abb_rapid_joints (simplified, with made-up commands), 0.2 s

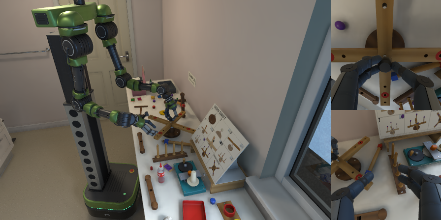R joints 24 -19 112 60 -86 34, 469 -222 211, 75 16 -64, 21 -98 0, 49, tips 0 -34 146, 12 32 146, -12 32 146. L joints -20 9 85 9 -55 165, 557 34 138, 0 0 -100, 85 -53 0, 20, tips 0 19 145, 12 -17 146, -12 -18 146. Torso joints 837. Base. Camera 665 -1276 996, -10 85 -51, 99 10 -2
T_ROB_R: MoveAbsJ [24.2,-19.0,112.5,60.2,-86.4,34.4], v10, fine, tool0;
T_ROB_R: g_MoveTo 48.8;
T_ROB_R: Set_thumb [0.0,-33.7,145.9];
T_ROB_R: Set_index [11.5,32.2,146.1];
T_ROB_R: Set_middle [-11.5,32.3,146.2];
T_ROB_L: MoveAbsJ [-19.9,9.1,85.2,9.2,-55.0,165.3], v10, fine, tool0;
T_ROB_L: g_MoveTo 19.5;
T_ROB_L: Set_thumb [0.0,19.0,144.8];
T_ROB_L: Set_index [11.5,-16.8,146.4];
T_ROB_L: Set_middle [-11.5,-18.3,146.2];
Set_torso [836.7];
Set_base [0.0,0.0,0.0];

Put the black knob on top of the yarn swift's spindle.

T_ROB_R: g_MoveTo 48.9;
T_ROB_R: Set_thumb [0.0,-33.6,145.9];
T_ROB_R: Set_index [11.5,32.3,146.0];
T_ROB_R: Set_middle [-11.5,32.4,146.1];
T_ROB_L: MoveAbsJ [-19.6,8.9,84.6,9.5,-54.3,164.8], v20, fine, tool0;
T_ROB_L: g_MoveTo 4.5;
T_ROB_L: Set_thumb [0.0,5.4,139.9];
T_ROB_L: Set_index [11.5,-4.1,141.6];
T_ROB_L: Set_middle [-11.5,-7.6,142.8];
Set_base [0.1,0.1,0.0];
